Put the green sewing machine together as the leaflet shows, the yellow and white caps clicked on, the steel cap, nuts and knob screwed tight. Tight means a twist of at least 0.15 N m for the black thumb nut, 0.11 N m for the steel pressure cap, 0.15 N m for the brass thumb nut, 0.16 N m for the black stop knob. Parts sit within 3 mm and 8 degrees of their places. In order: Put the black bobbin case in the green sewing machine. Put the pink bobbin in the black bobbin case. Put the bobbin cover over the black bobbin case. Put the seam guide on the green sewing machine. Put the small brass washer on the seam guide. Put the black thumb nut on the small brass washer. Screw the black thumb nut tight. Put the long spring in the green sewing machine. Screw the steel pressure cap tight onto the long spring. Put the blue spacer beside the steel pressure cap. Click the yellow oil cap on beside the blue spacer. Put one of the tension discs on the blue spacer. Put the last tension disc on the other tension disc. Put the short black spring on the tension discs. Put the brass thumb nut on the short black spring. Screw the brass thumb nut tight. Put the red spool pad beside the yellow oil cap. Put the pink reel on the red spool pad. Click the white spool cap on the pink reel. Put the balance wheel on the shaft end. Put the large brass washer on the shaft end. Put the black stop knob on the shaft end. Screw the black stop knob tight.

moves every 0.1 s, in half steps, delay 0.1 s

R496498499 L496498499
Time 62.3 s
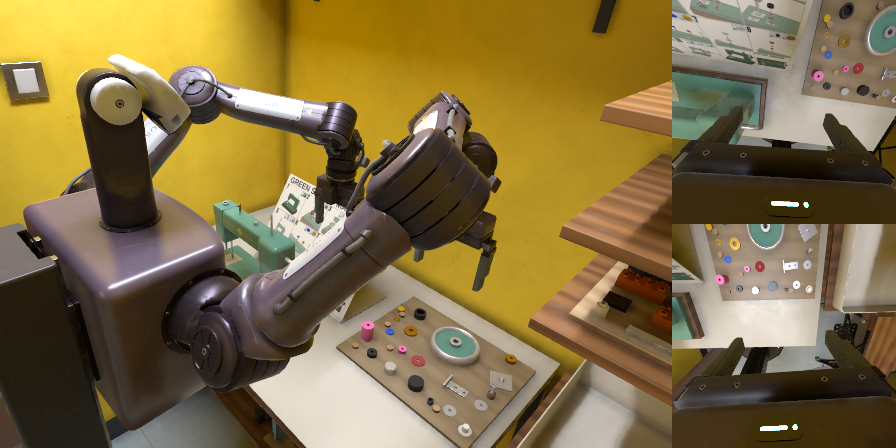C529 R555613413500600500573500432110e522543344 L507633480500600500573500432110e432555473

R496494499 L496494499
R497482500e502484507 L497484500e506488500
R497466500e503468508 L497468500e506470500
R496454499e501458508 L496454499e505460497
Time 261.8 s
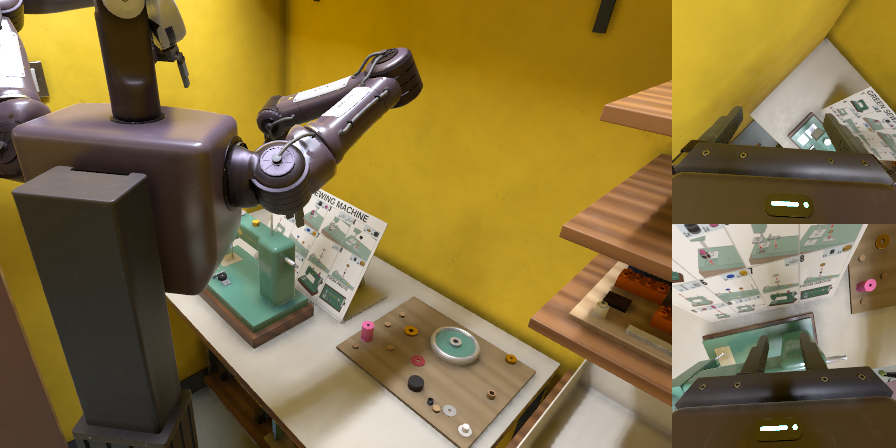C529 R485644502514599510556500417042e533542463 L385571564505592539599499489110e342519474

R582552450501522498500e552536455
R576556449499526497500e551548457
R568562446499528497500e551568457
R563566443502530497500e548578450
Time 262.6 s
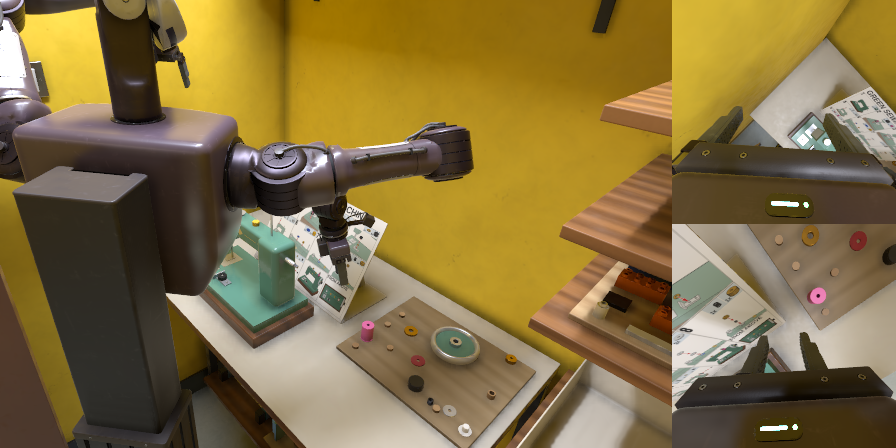C529 R514670479520598504517500401042e553567440 L385571564505592538599500489110e343519474

R563544427499536497500e512540399
R566538426499536497500e504524398
R568530423500538496500e497510401
R567526422500538496500e492498409
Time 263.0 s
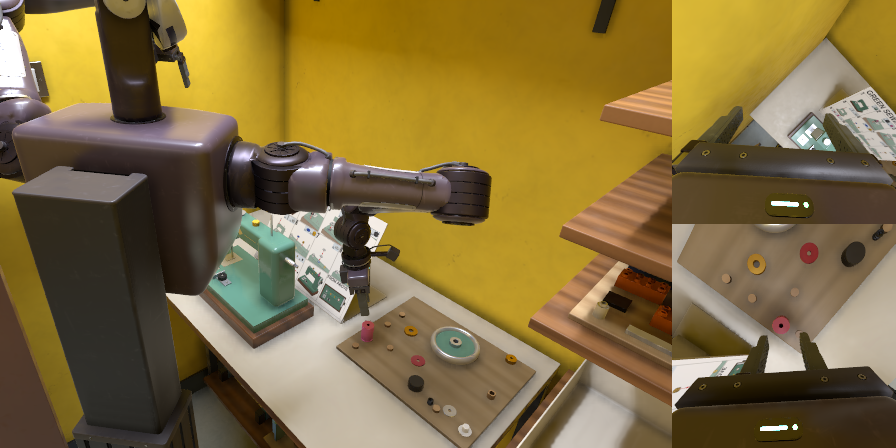C529 R530679463522597497489500401042e556577417 L386571564505592539599500489110e343519474

R566522419499536497500e483488415
R566516419499536497500
R568512420499536497500
R568512420499536497500
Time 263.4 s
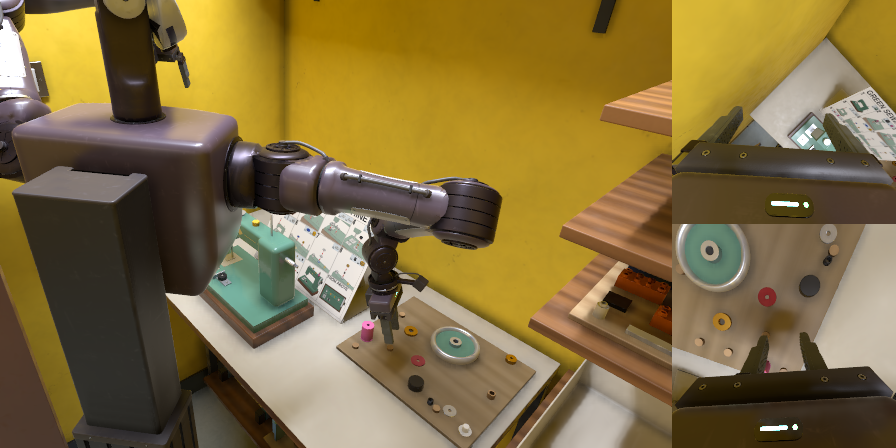C529 R545684445523597490461500408042e552575396 L386571564505592539599500489110e343519474

R567512417498538496500e476492442
R567510417498538496500 Le503500502
R566512419499536497500e478494460
R565514416498536496500e485488476
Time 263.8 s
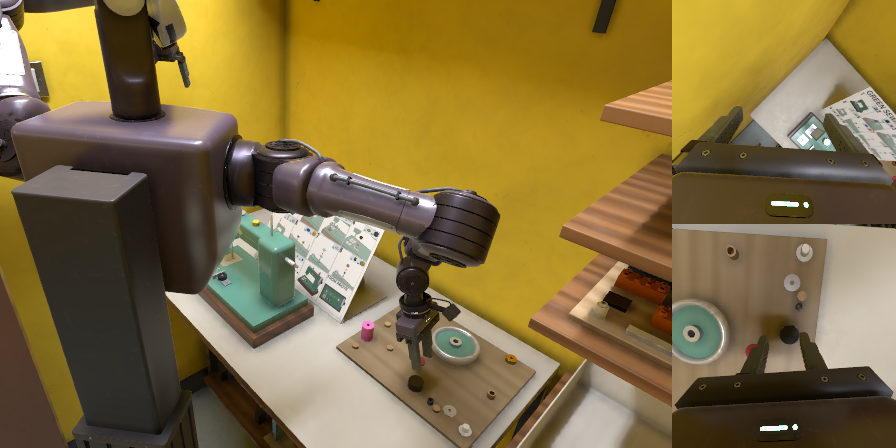C529 R561687427521596483436500423042e546574382 L385571564505592538599500489110e342518474

R560522424498534496500
R551532435498528499500e509490515
R533534459498516499500e521488535
R514528483501508498500e521488537
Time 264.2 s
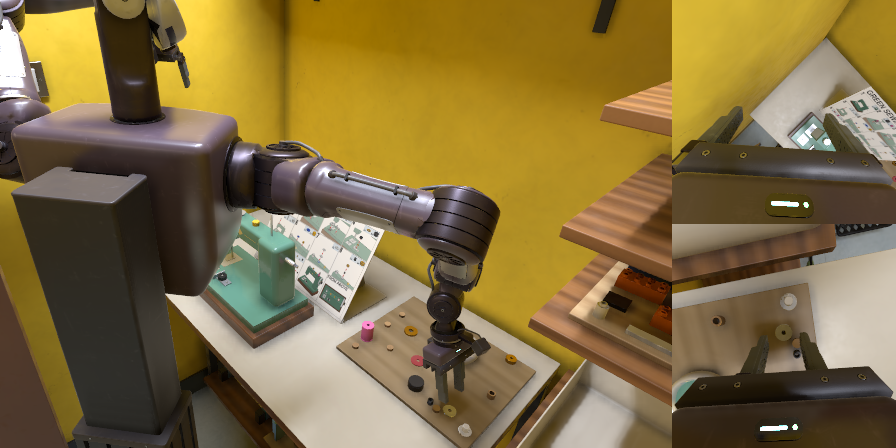C529 R573693412517596477420500440042e544571380 L386571564505592539599500489110e343519474

R500516496e512494522
R497504498500500500500
hold
hold
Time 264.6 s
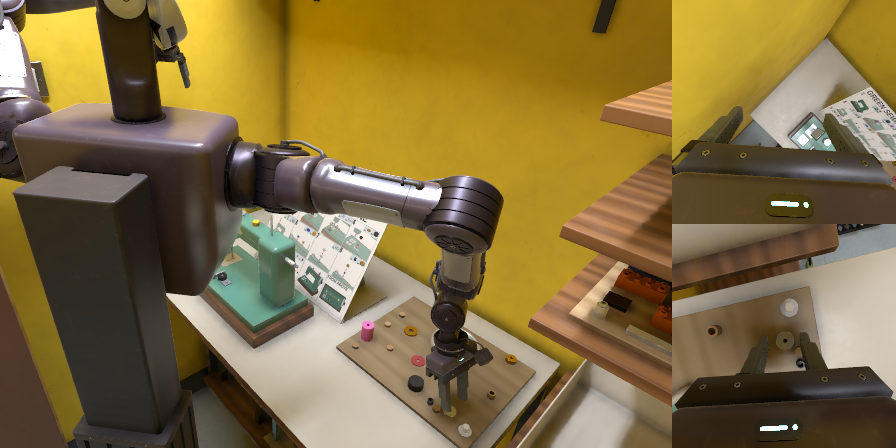C529 R574696411517596476419500441042e547570384 L385571564505592538599500489110e343519474

hold
hold
R497498501
R494498501
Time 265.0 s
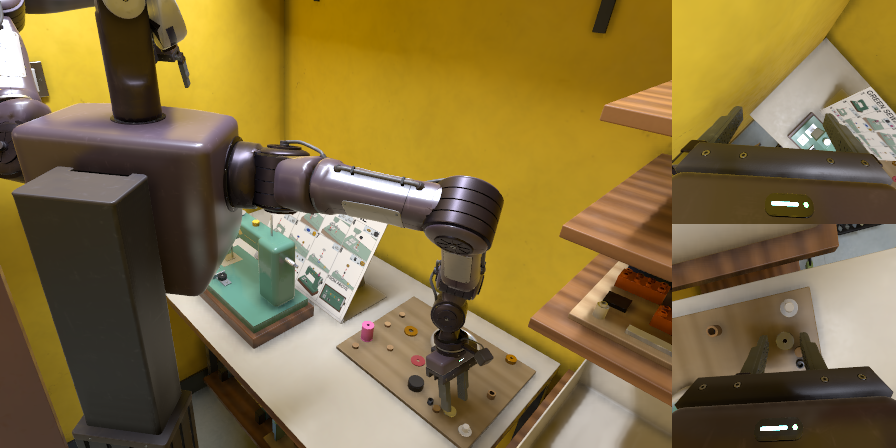C529 R574696411517596476419500441042e547570384 L386571564505592539599500489110e343519474

hold
hold
hold
R498512499e510500521
R499526497e519500538
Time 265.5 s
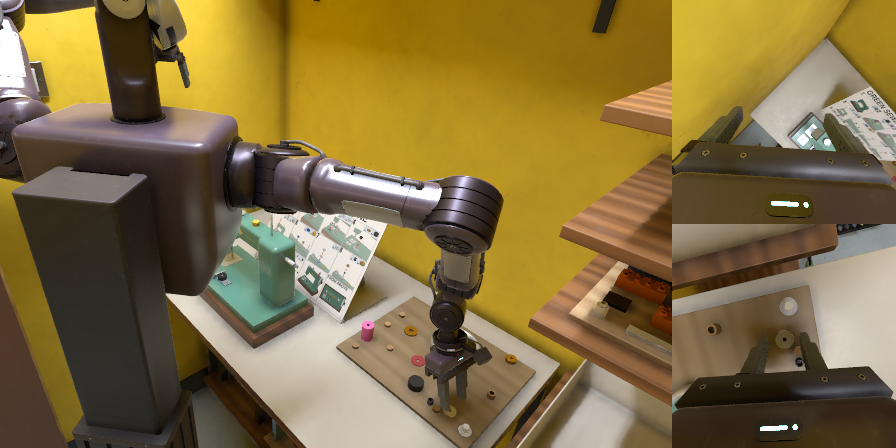C529 R574696411517596476419500441042e547570384 L386571564505592539599500489110e343519474

R499530497e522504547
R498526499e518504542
R498514499
hold
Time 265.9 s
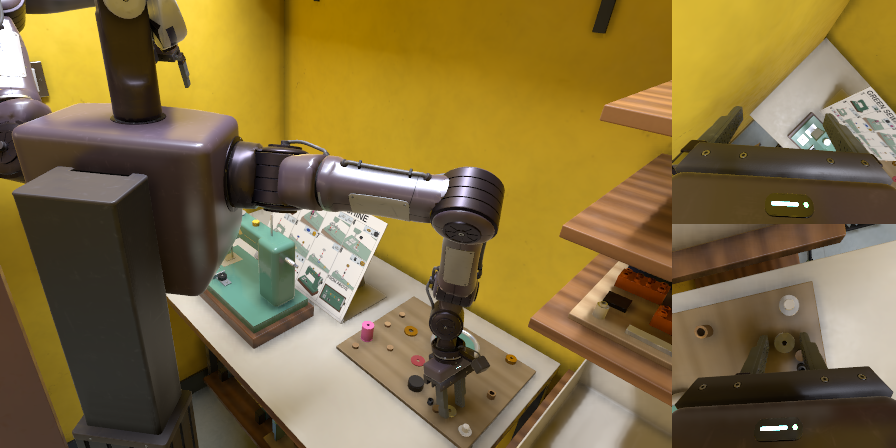C529 R574702411517596476419500441042e551570393 L386571564505592539599500489110e343519474

R497498498
hold
R498498499500500500460
R498498499500500500460
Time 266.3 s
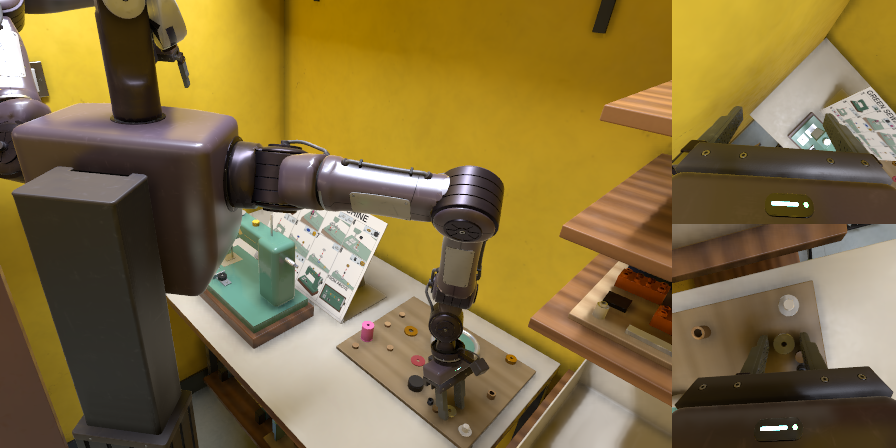C529 R574703411517596476419500441042e551570394 L385571564505592539599500489110e343519474

R498498499500500500460
R498498499
R498498499500500500464
hold
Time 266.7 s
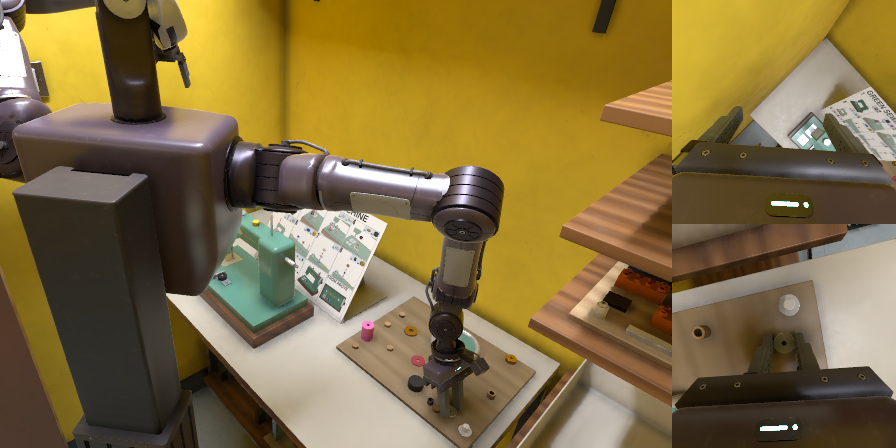C529 R574703411517596476419500441027e551570394 L386571564505592538599500489110e343519474

R498496499
R498484499
R496466500
R485448502
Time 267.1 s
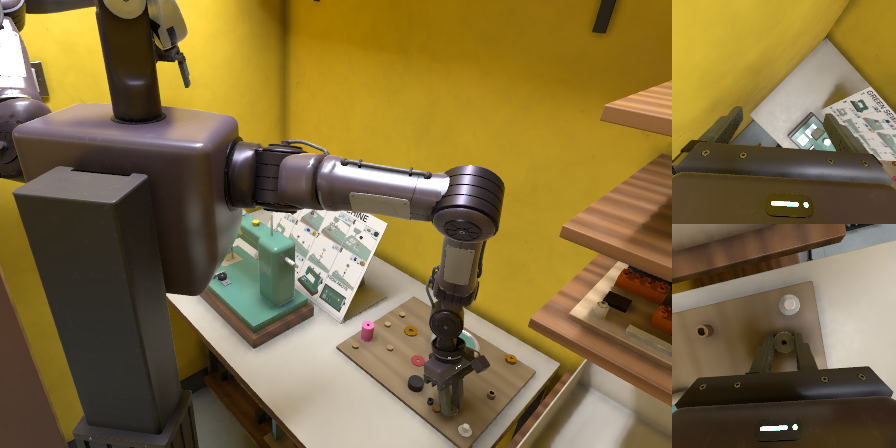C529 R574701411517596476419500441027e551569393 L386571564505592539599500489110e343519474

R467440507500498500500
R439458518498496499500e488488478
R413486528498496499500e502504504
R401504536500494500500e514516526
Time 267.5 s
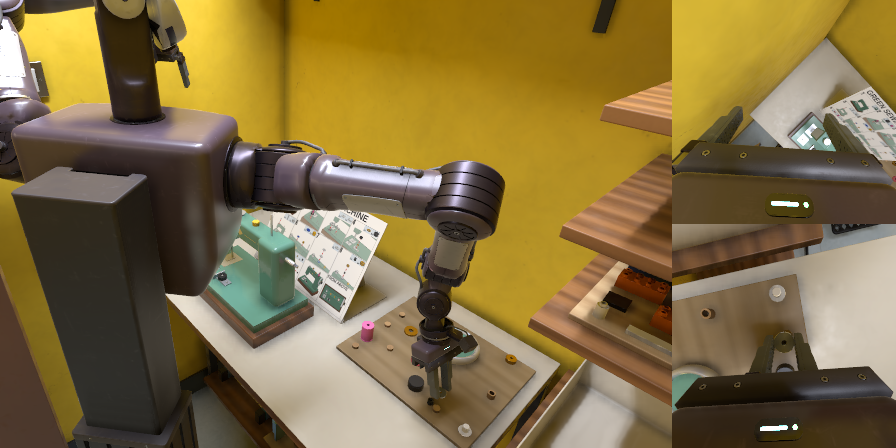C529 R564691414518596476420500440027e547565385 L385571564505592539599500489110e343519474

R398514537500494500500e520520539
R398516537500494500500e525528554
R397516534500494500500e527536569
R396514536500492500500
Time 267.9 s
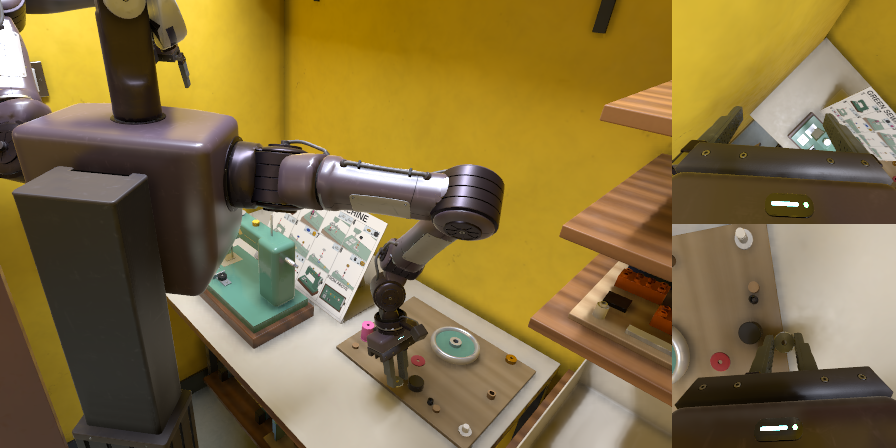C529 R542694423519595477423500436027e551569393 L386571564504592538599500489110e343519474

R396512536500492500500
R398506537500490500500
R397502539500488500500
R397498539502486501500
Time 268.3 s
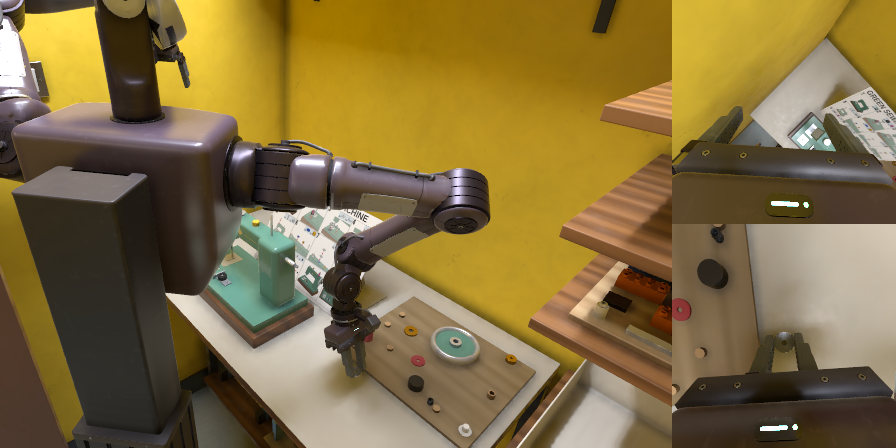C529 R519696431521595479428500430027e556579416 L386571564505592539599500489110e343519474

R397492539500484500500
R399484540500480500500e443560649
R398478541500478500500e420544655
R399472542500476500500e399518658
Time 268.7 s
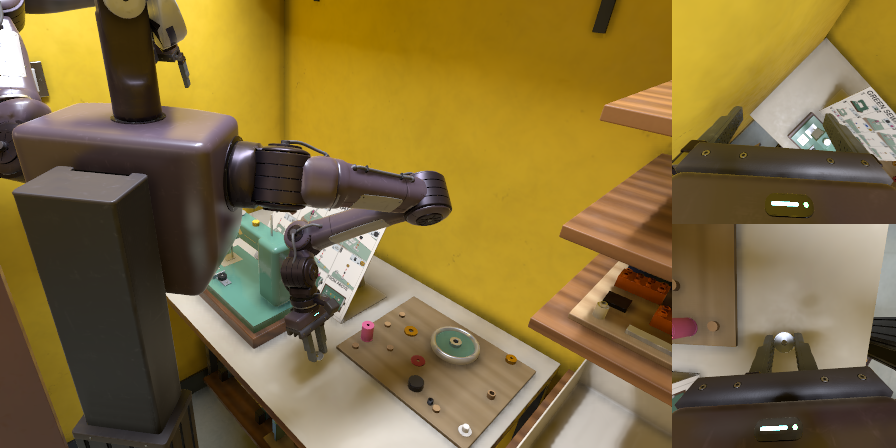C529 R497694441523596482439500421027e548593447 L386571564504592539599500489110e343519474

R402468542500472500500e379490653
R405462541500470500500e367464634
R406456540500468500500e358442611
R410450540500466500500e364426584
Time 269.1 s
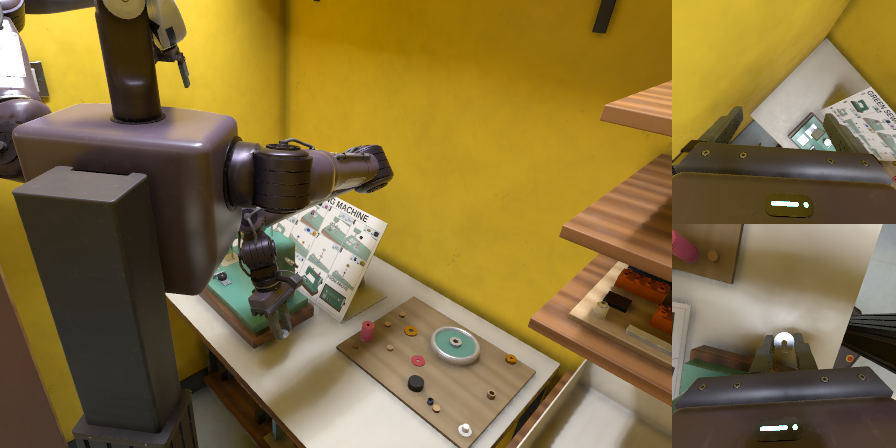C529 R476687450527596488457500410027e523592480 L385571564505592538599500489110e343519474

R412446541499464502500e369410556
R416444542499462502500e381400533
R420444547500462500500e393392515
R429444552500462500500e406384495
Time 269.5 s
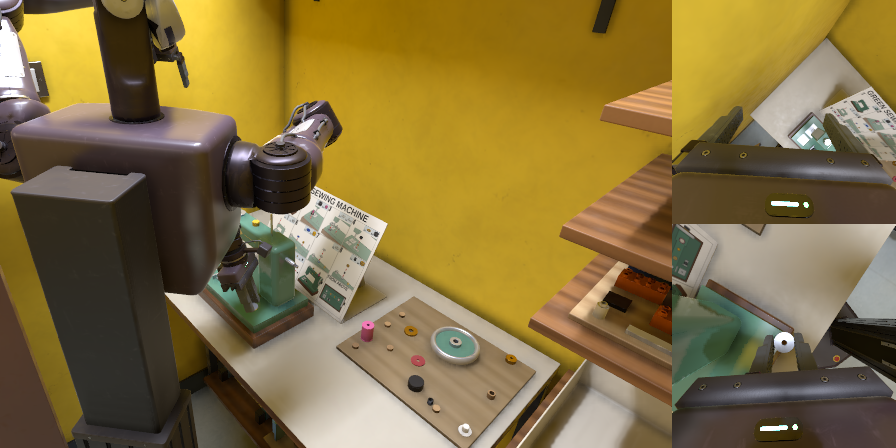C529 R457675460529596495484500401027e493573494 L385571564505592539599499489110e343519474

R437442555499462502500e434396481
R447440561499464502500e471424479
R457440567502464501500e481428474
R467438574502462501500e485422467
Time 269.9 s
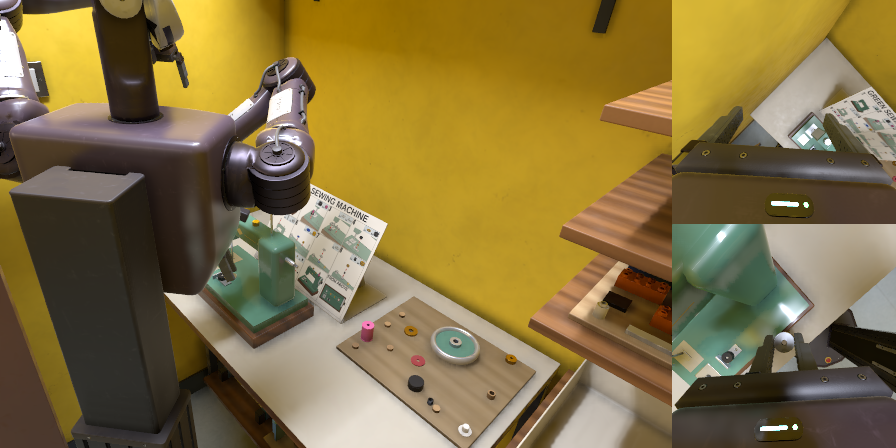C529 R443662473529596503513500401027e478551491 L385571564505592539599499489110e343519474

R475438577500462500500e499432468
R485438583500462500500
R495436589500462500500
R506438591500464500500
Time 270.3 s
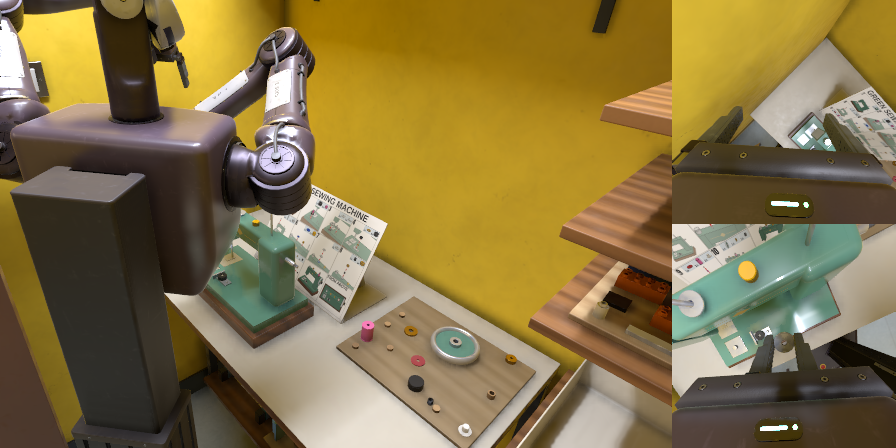C529 R438646494526596513544500410027e479534483 L385571564505592539599499489110e343519474

R514442590502466501500
R517446585502468501500e531480484
R517452577500472500500e525488490
R514468556500480500500
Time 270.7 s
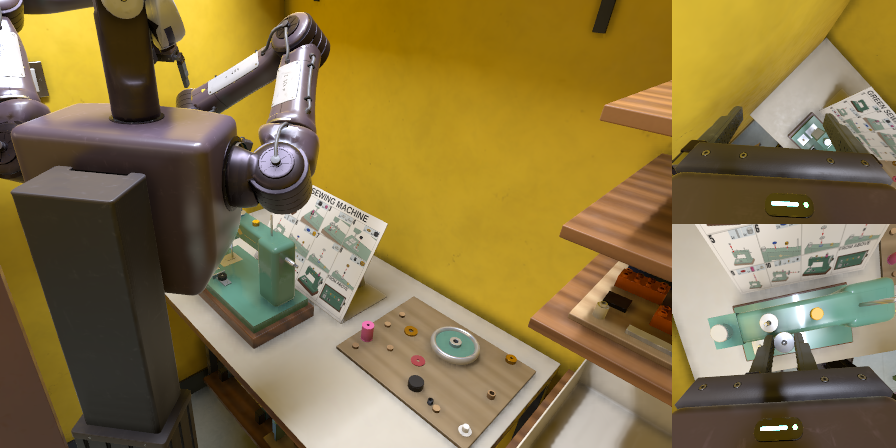C529 R441636512522596518563500422027e484529479 L385571564505592539599499489110e343519474

R509486534500488500500
R505498515
R502506501501498498500
hold
